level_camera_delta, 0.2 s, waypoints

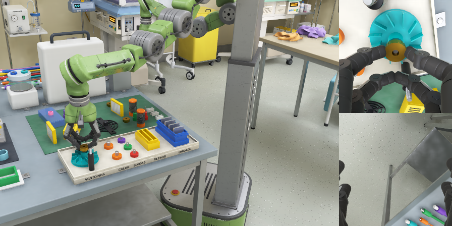R -113 533 1917, 0 100 0, -33 0 -94, 126, tips 18 -74 147, 18 74 147, -18 74 147, -18 -74 147. L -256 579 987, -2 99 12, -98 1 -19, 19, tips 18 17 146, 18 -18 146, -18 -5 141, -18 5 141. Base. Camera 650, 1 43 90, 100 -3 0

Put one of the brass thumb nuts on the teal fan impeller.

R500500500 L508501499500555500485t500477489i500534482m500519488r500480488 B500500500
